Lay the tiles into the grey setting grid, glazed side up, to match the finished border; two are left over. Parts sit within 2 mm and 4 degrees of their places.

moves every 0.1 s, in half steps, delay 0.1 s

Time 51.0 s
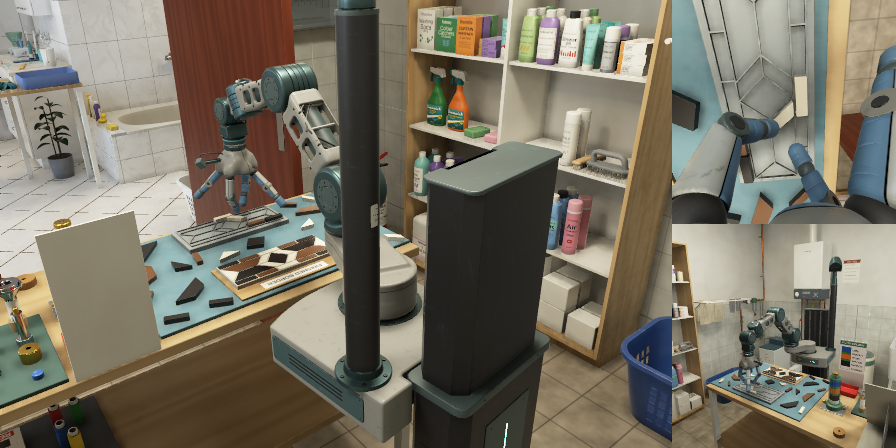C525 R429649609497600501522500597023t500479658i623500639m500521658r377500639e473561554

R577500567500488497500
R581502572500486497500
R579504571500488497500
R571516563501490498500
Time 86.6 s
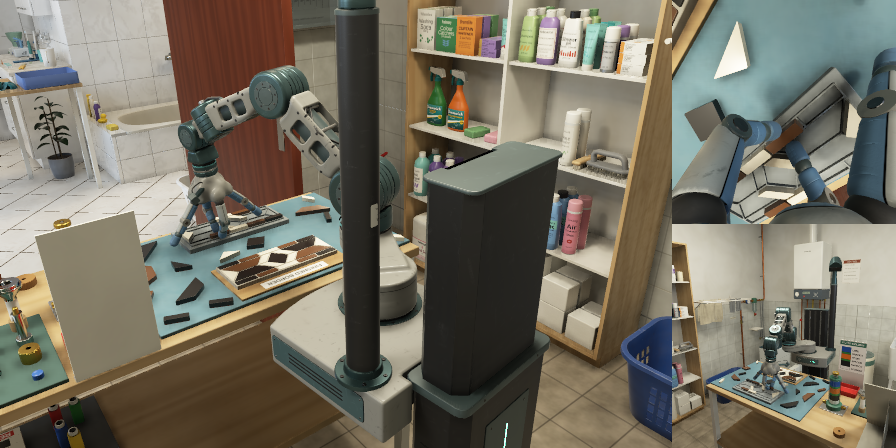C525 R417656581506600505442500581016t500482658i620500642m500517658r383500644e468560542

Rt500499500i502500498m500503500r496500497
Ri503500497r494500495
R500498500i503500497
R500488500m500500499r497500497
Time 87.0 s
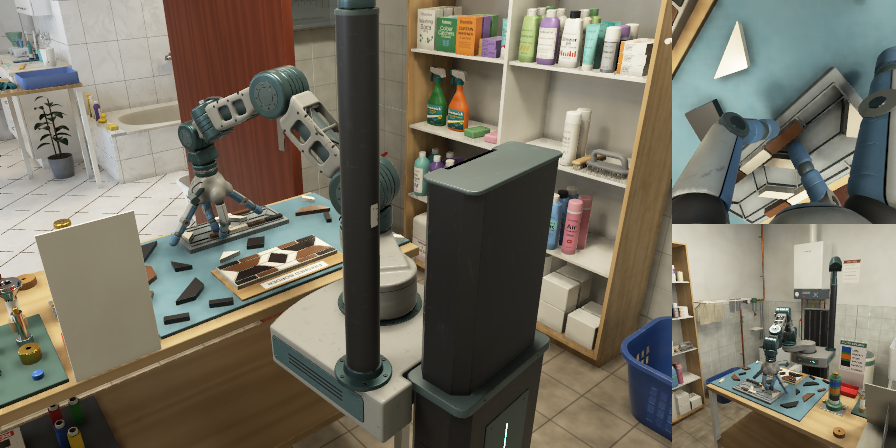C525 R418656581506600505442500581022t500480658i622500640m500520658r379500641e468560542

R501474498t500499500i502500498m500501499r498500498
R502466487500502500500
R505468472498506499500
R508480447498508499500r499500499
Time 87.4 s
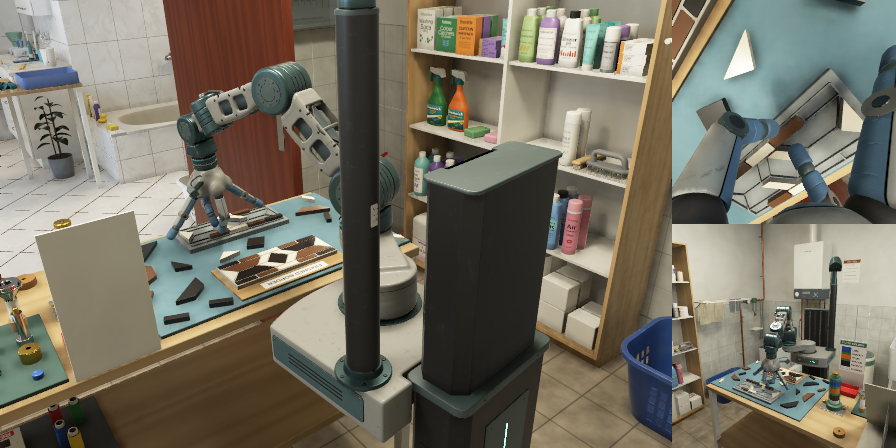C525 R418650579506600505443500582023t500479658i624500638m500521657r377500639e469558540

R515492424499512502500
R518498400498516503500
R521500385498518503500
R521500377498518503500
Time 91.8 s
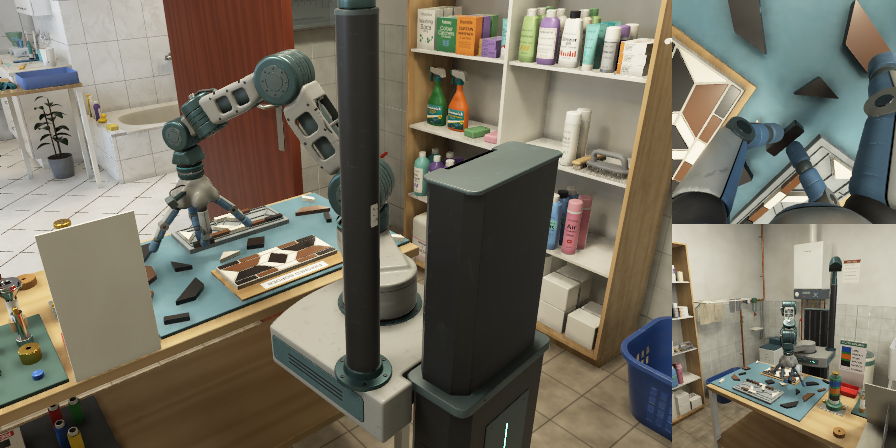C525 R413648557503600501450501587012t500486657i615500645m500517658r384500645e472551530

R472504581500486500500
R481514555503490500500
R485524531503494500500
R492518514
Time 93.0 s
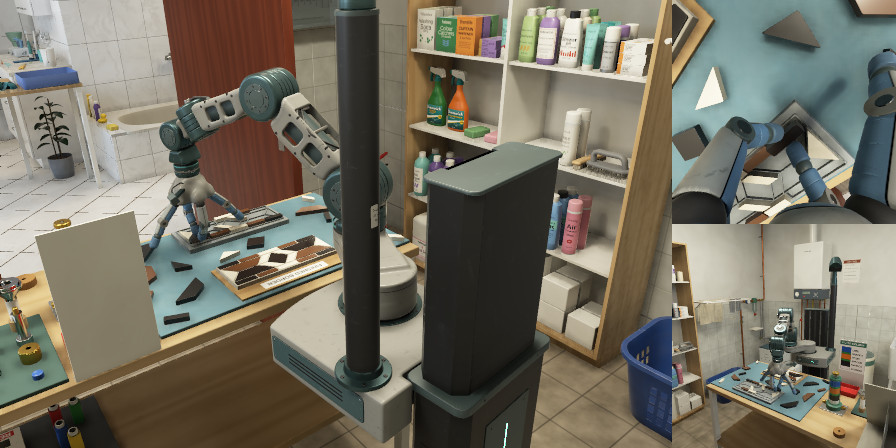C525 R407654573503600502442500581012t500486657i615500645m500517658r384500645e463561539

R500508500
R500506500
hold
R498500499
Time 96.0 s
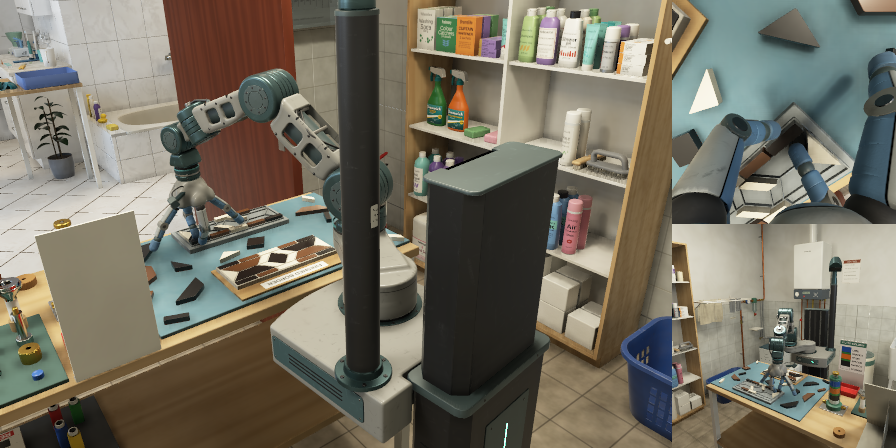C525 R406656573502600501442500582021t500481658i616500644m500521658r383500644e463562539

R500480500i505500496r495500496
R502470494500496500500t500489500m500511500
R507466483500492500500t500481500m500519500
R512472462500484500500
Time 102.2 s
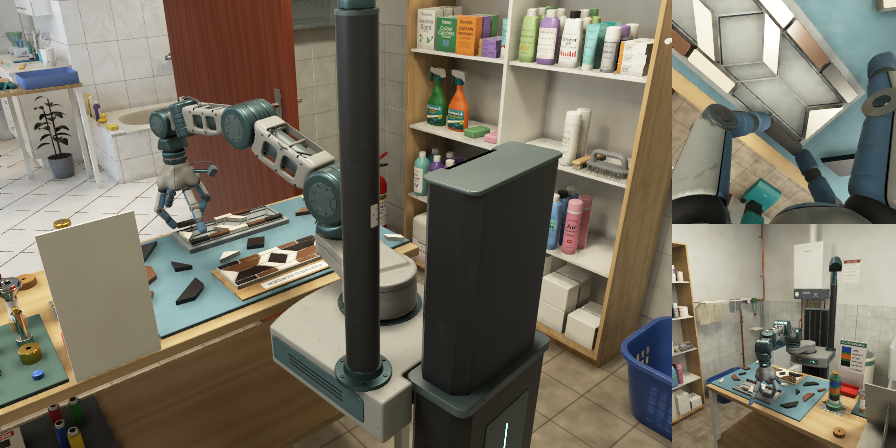C525 R394652591502600497419500441048t500466657i615500645m500533657r381500642e450579550

hold
hold
R498506499
R498514499
R500516497
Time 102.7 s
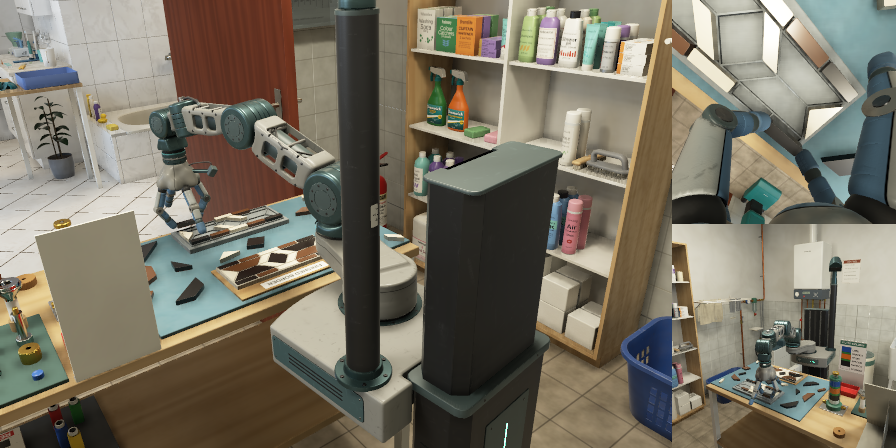C525 R393652591502600497419500441048t500466657i615500645m500533657r381500642e449579550

R501512498
R500508500
R500506500
hold
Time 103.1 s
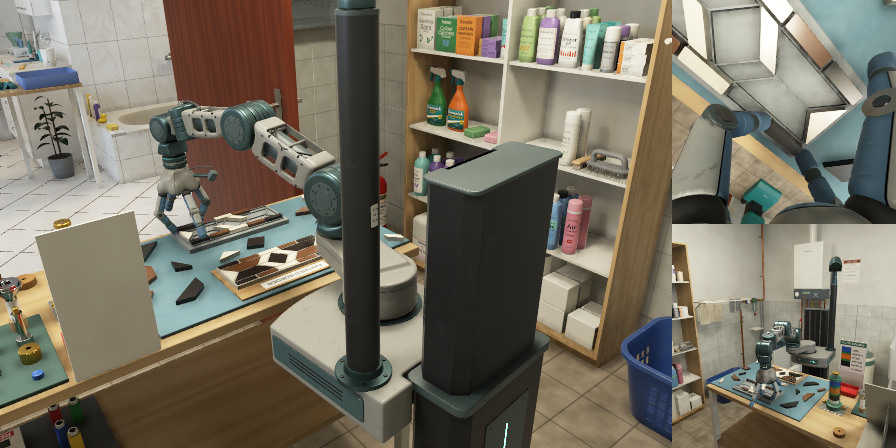C525 R393655591502600497419500441048t500466657i615500645m500533657r381500642e449580550

hold
hold
Rm500498500
Rt500501500m500499500
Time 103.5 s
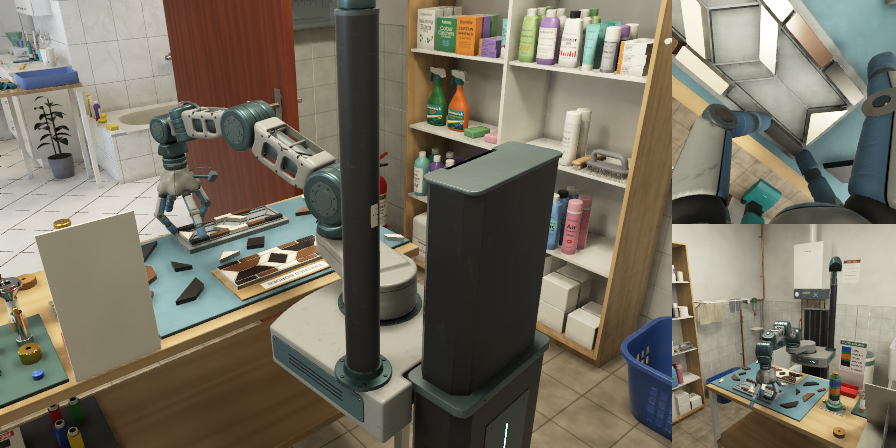C525 R393656591502600497419500441048t500466657i615500645m500533657r381500642e449580550

Rt500499500m500501500
Rt500496500m500503500
Rm500503500
Ri502500499m500503500r499500499
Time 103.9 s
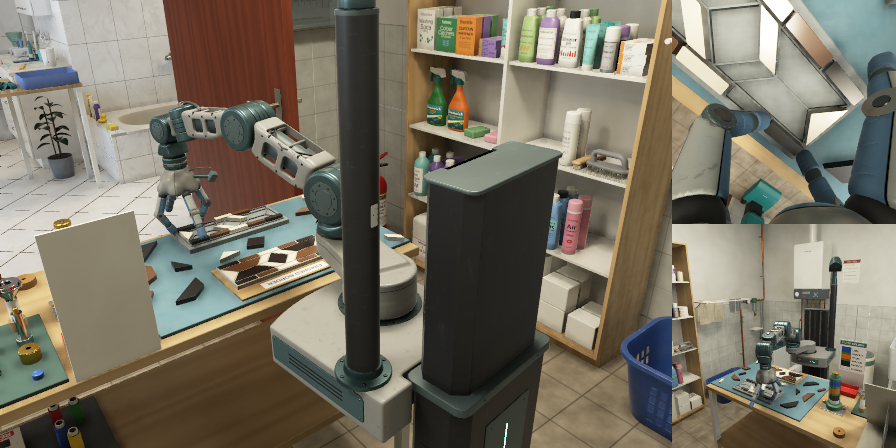C525 R393656591502600497419500441051t500465657i615500645m500535658r381500642e449580550

Ri505500496r497500498
Ri506500495r497500497
R500498500i506500495r497500497
R500486500
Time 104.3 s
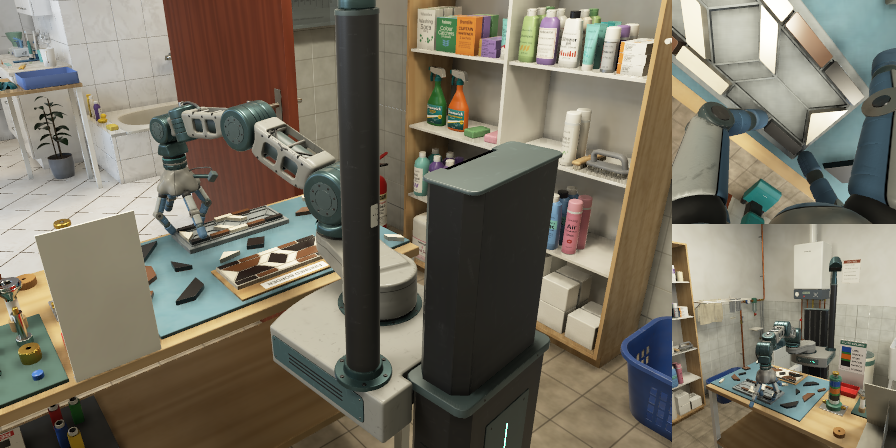C525 R393656591502600497419500441056t500462657i619500642m500537658r379500641e449580550

R498474499500502500500t500505500i503500498m500494500r498500498
R493468493500508500500
R484468481500514500500t500505500m500494500
R470480466502526501500t500501500m500498499
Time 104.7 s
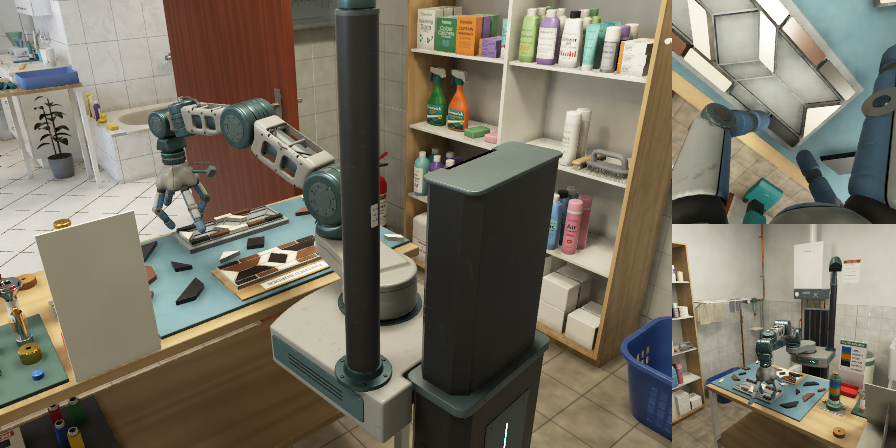C525 R393651590502600497418500443049t500466657i624500638m500534658r376500639e449578549

R457494450503538500500t500502500i499500501m500496499r501500501
R443500432503550500500t500503500i500500499m500499500r500500499
R434504424502556501500t500502499i499500501m500497499r501500501
R439514430502552501500t500501499i497500503m500497499r503500503e463504462
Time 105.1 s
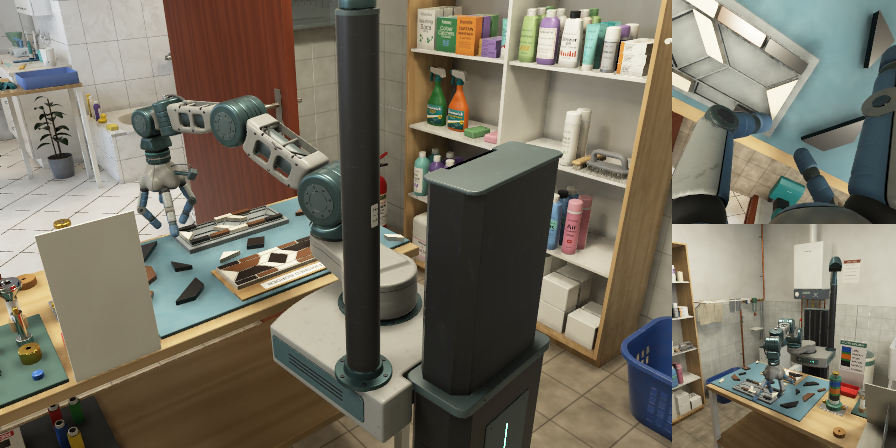C525 R384649580501600498406500467042t500469657i623500639m500530657r377500639e444575543

R450526442503544500500t500500501i501500500m500501500r499500499e467514467
R465532460502532501500t500500501m500501501r499500499e478516479
R477530474502520501500
R491518491
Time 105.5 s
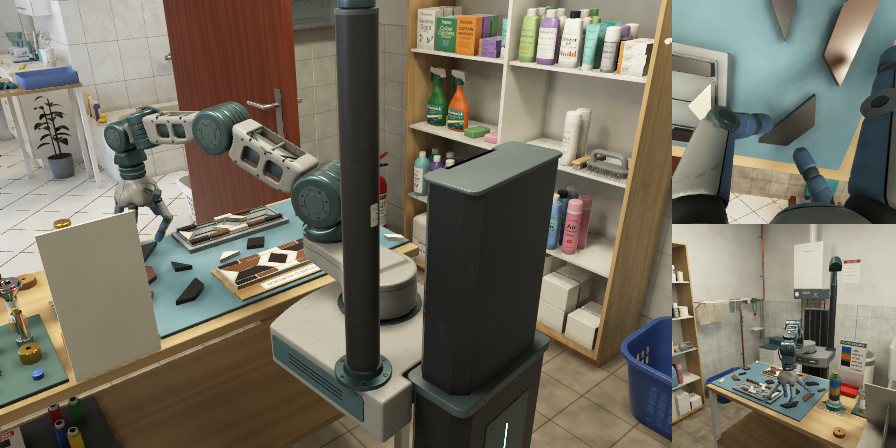C525 R373653567500600500400500499041t500470658i623500639m500529657r377500639e437577536

R497508498500502500500
hold
hold
hold
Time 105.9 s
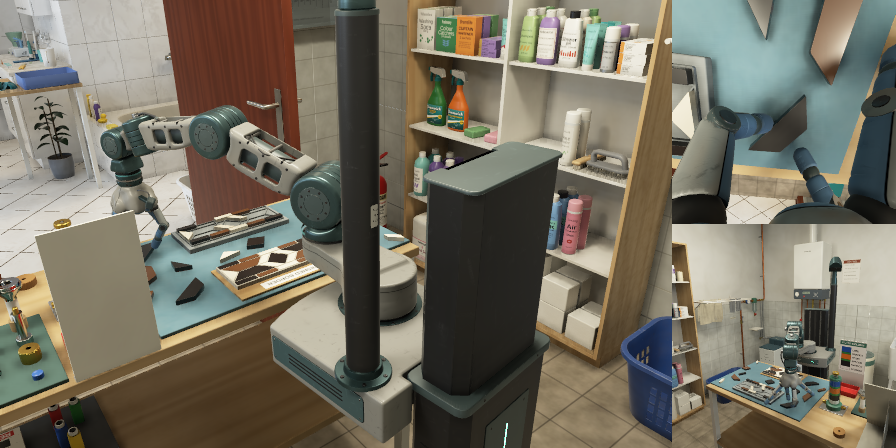C525 R372656566500600500400500503041t500470658i624500638m500530658r376500638e436579535

R503508500
R503516500t500501500m500499500
R500516500t500504499i499500501m500494498r503500502
R500514500t500505500i500500499m500495500r499500500
R500508500t500505500m500495500
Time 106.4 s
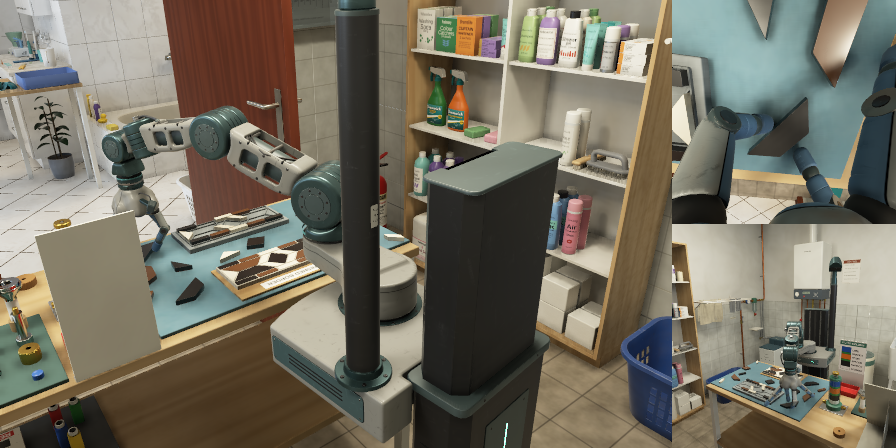C525 R372658566500600500400500503038t500471657i624500638m500528657r377500639e436579535

Rt500504500i501500499m500497500
Rm500499500
Rt500503499i500500501m500496498r501500501
Rt500503498i495500505m500494497r504500504
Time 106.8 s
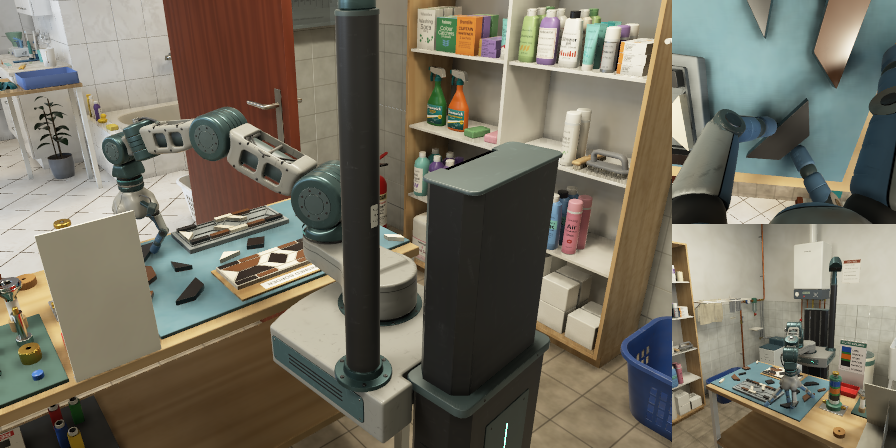C525 R372659566500600500400500503030t500475658i624500638m500525657r376500638e436580535

Rt500504498i493500506m500493497r506500505
R500498500i493500506m500494498r506500505
R500492500i495500504r506500505
R500482500i494500504r507500505
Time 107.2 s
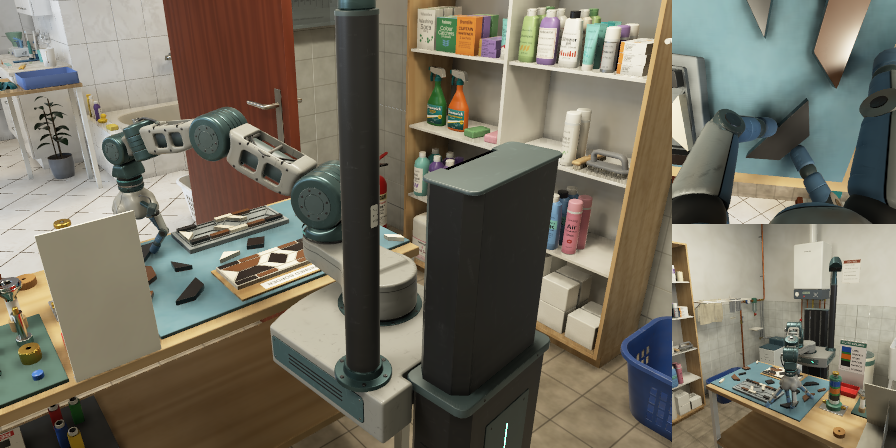C525 R372659566500600500400500503029t500476657i618500643m500524657r381500643e436580535

R502472501
R509466504500506500500i495500504r504500503
R520462510500514500500i495500504r505500503
R540466516500528500500
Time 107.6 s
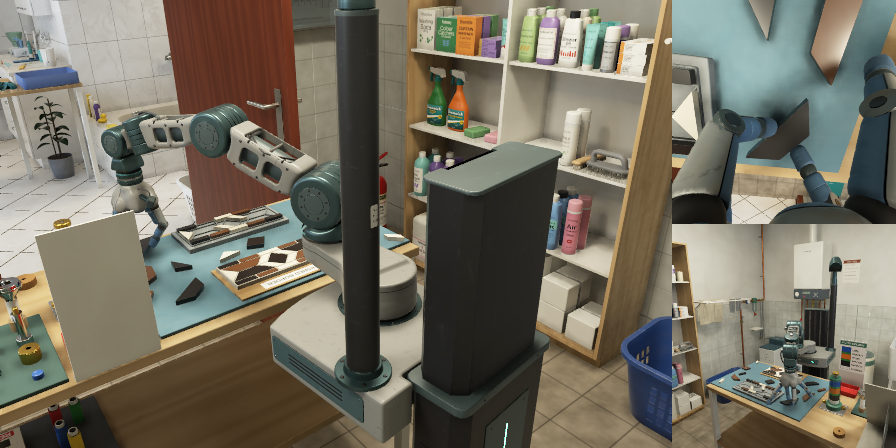C525 R373654567500600500400500505029t500476657i613500647m500524657r388500647e437577535

R557470523500540500500i501500499
R574482531498552499500
R584492538498560499500
R587500540500564500500i499500501m500494498
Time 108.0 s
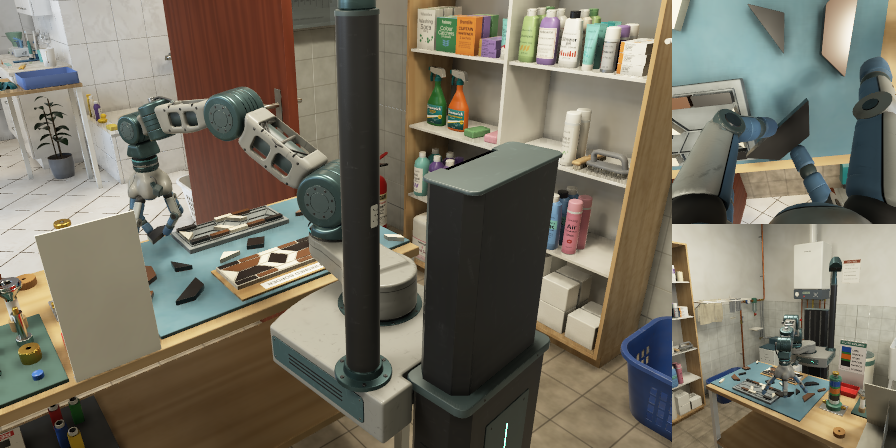C525 R384648571500600500405500532029t500476657i611500649m500524657r392500650e446569537

R587500537500562500500
R577500533500554500500
R565502529500546500500i503500498
R545514520498532499500
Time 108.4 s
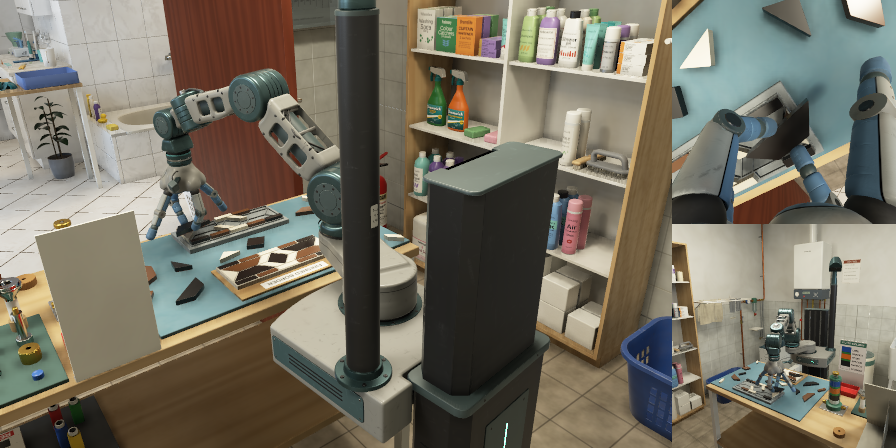C525 R402649580500600500428500570029t500476657i610500649m500524657r392500650e458561541

R529524511498520499500
R514520505
R503506502500502500500
hold
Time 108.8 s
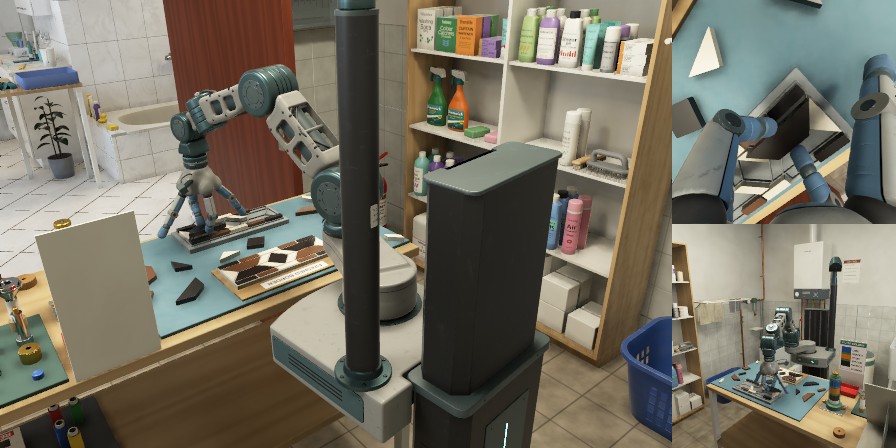C525 R409652583500600500441500581029t500476657i613500647m500524657r392500650e462560543

hold
hold
R500502500
R500504500500502500500
R500504500
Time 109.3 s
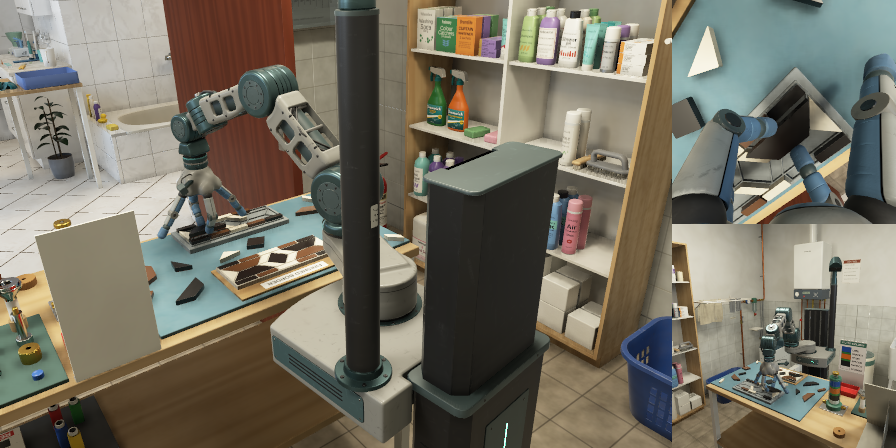C525 R408653583500600500441500581029t500476657i614500647m500524657r392500650e462560543

hold
R500502500
hold
hold
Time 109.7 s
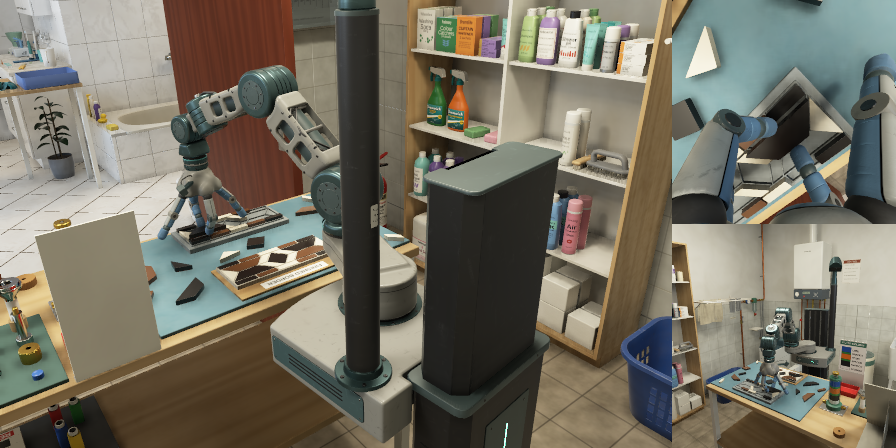C525 R408653583500600500442500581029t500476657i614500647m500524657r392500650e462560543

hold
Rt500502500m500497499
Rt500501500m500501500
Rt500498500m500502500
Rt500496500m500503500
Ri502500499m500503500r497500498
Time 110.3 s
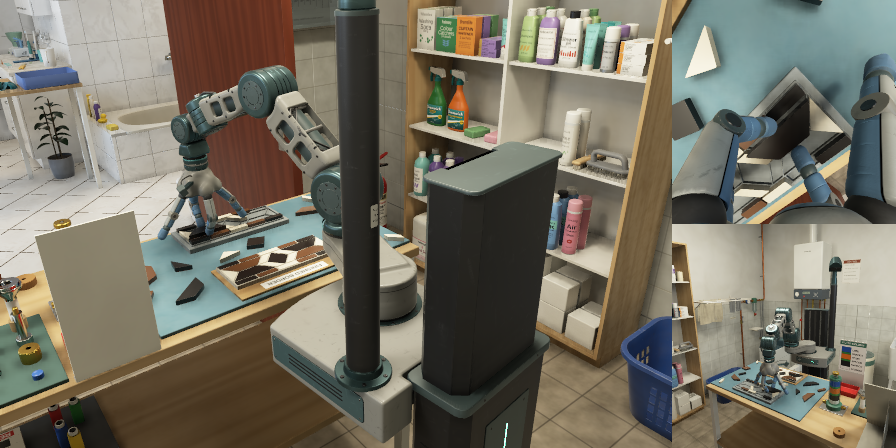C525 R408653583500600500442500581031t500476657i614500647m500526658r392500650e462560543

Ri506500495r491500494
Ri506500495r489500492
Ri506500495m500501500r490500492
R500492500i506500495r492500494
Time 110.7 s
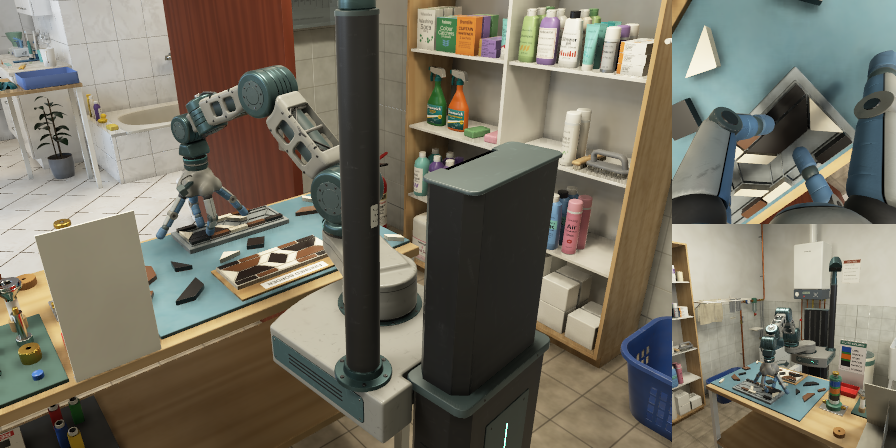C525 R408653583500600500442500581037t500472658i618500644m500528658r385500645e462560543

R500480500r495500496
R503474495502498501500t500502499m500496499
R509480487502496501500t500504499i498500501m500493498r503500503
R520488472500494500500t500502500i501500499m500497499r499500499
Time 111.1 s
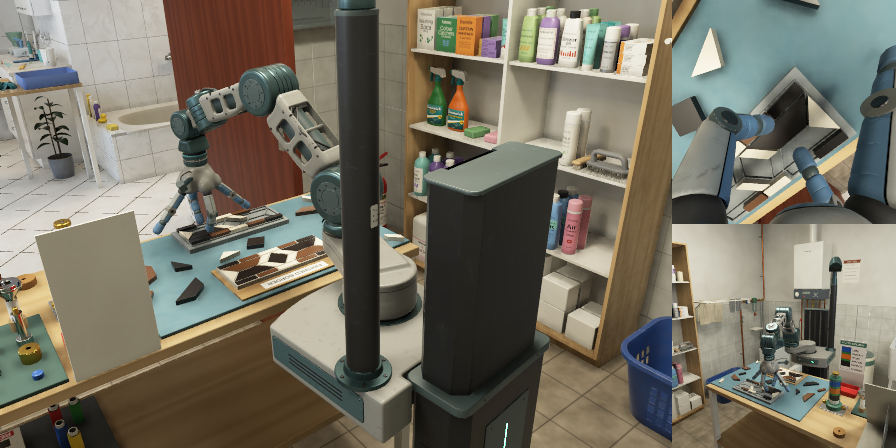C525 R409650582500600500441500581037t500472657i623500639m500528658r377500639e463559542

R530496458500490500500t500503499i497500502m500496498r501500501e534476480
R540498440500486500500t500499501i502500498m500502501r497500498e544470473
R552500427498484499500
R552508424498484499500
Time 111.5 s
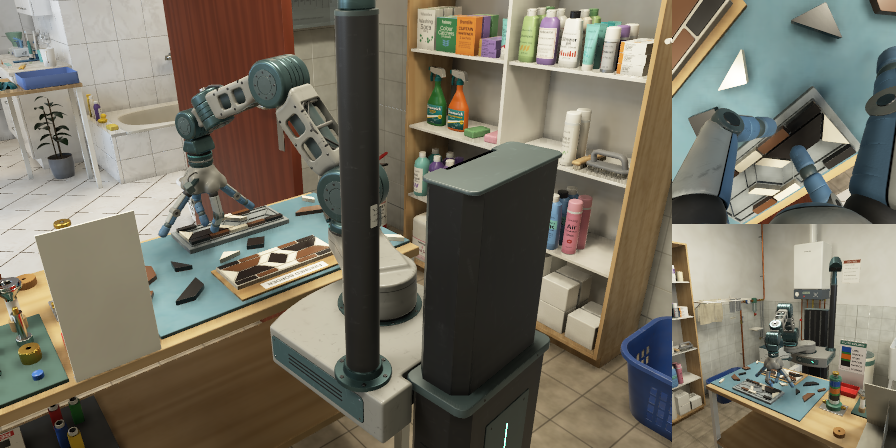C525 R415649574499600501436499577029t500475657i621500640m500524656r378500640e470553538

R545520434500484500500
R535530451500488500500
R523532467498492499500
R513526482
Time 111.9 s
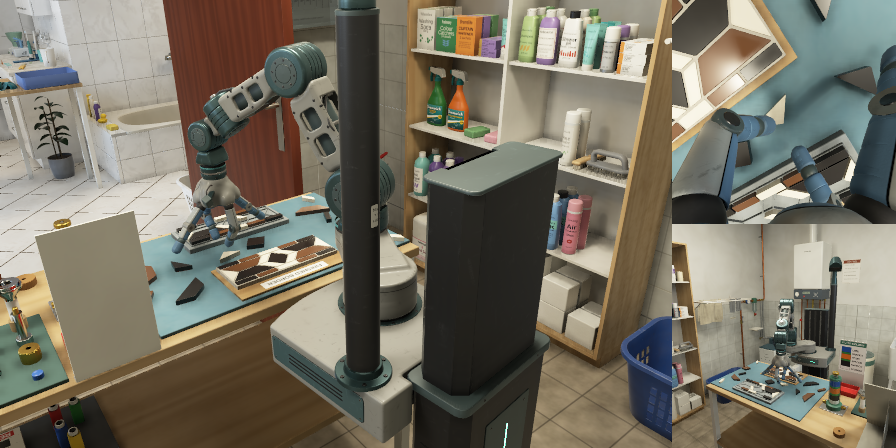C525 R424652560499600501428499569033t500473658i624500638m500526657r376500639e478548531

R506512492
hold
hold
hold
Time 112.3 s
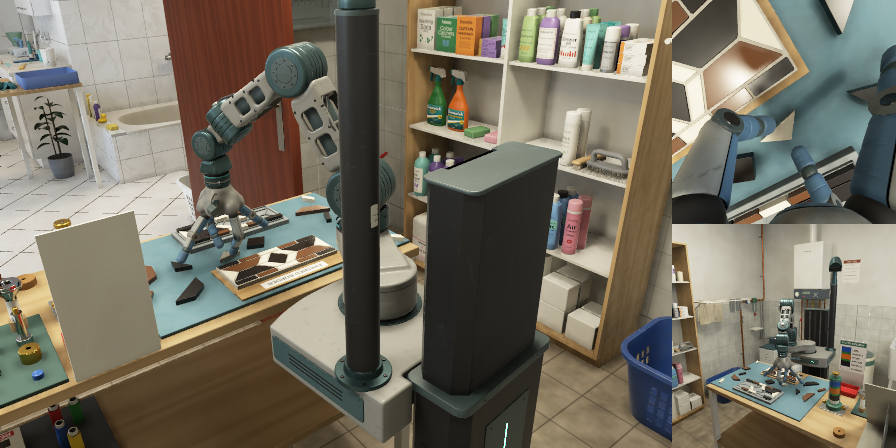C525 R426656558500600500427500568033t500473658i624500638m500526657r376500639e478548531

R500510500
R500518500t500502500m500499500
R500518500
R500514500t500506500m500495500
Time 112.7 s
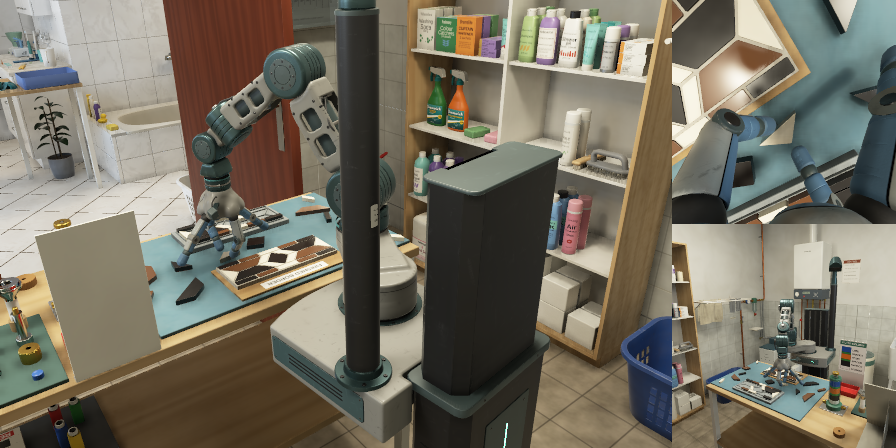C525 R426658558500600500427500568032t500474658i624500638m500526657r376500638e477548531

R500508500t500506500
R500504500t500506500m500495500
Rm500495500
Rt500503498i499500501m500497498r501500501
Ri497500503m500497498r502500502
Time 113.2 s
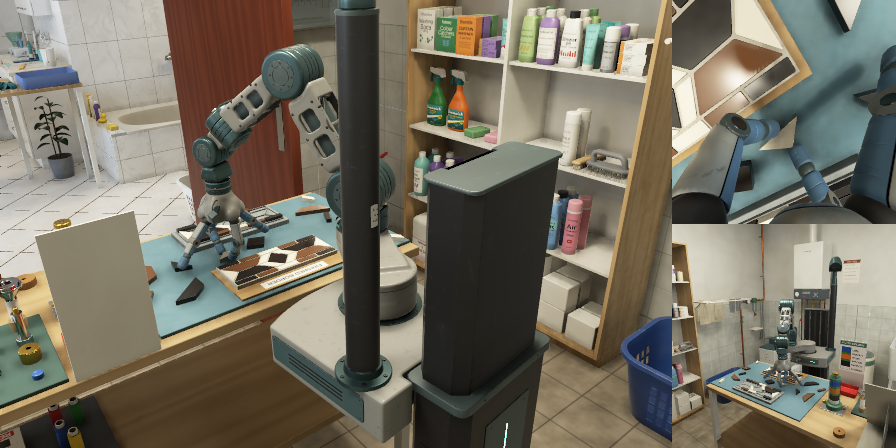C525 R426659558500600500427500568023t500480658i624500638m500522658r376500638e476549532

R500500500i496500503r503500503
R500496500t500502499i495500504r503500503
R500492500i495500504
R500482500
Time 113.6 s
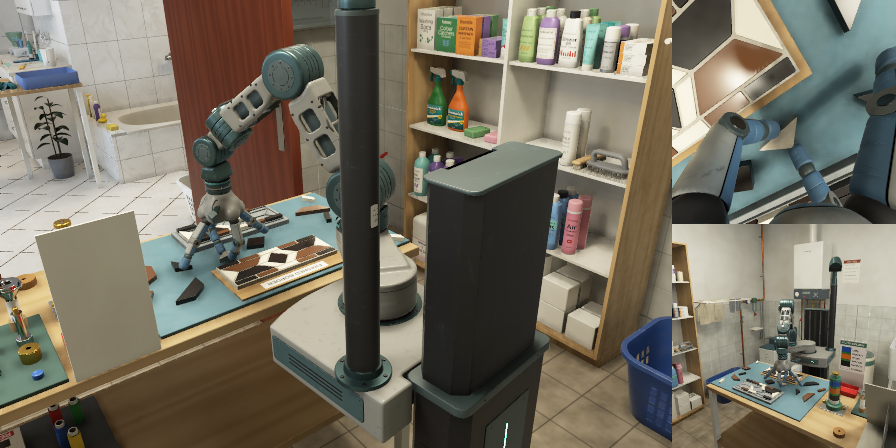C525 R426659558500600500427500568023t500480657i620500642m500522657r379500641e476549532

R500474503500498500500
R505466511500492500500
R509464526500482500500
R518468547498468499500
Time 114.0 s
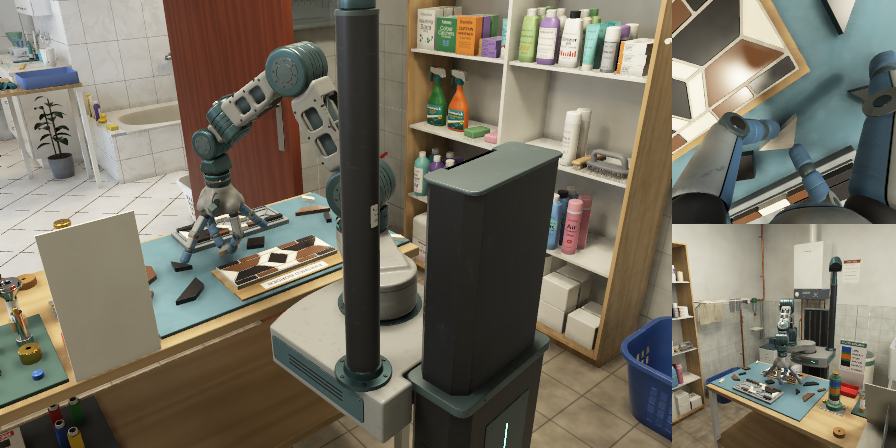C525 R426654559500600500425499566023t500480657i616500644m500522657r380500642e479547531

R526474570498452499500
R533484592497438500500
R538494606499430502500
R540500612500424500500
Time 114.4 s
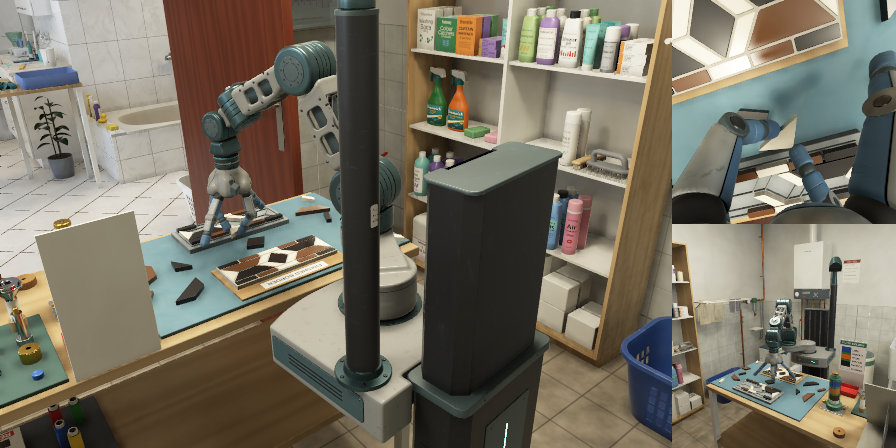C525 R431649572500600499408500538023t500480657i616500644m500522657r380500642e483548536

R540500612500422500500i499500501r501500501
R540500612498422499500
R540502609498426499500
R535502596500434500500
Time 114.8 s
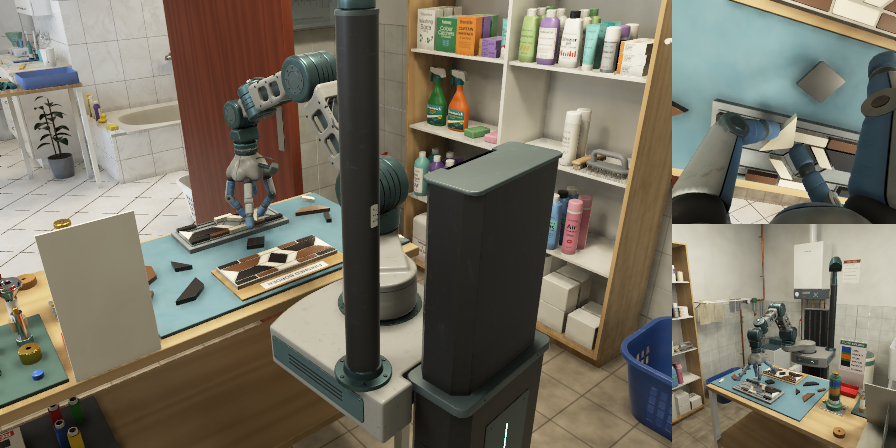C525 R439648596500600497401500483023t500480657i616500645m500522657r380500642e484556549

R528504579502444501500
R519514556502460501500
R512524535501476498500
R504518515501488498500
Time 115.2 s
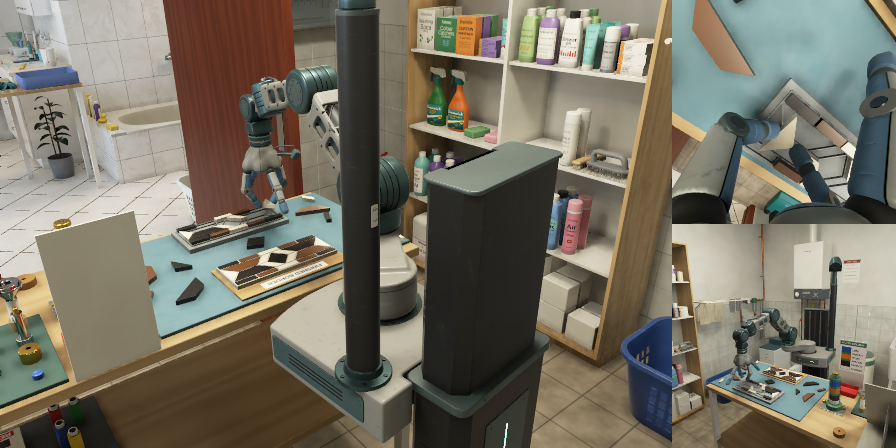C525 R446650614501600497416499445023t500480657i616500645m500522657r380500642e484564559

hold
hold
R500500500
hold
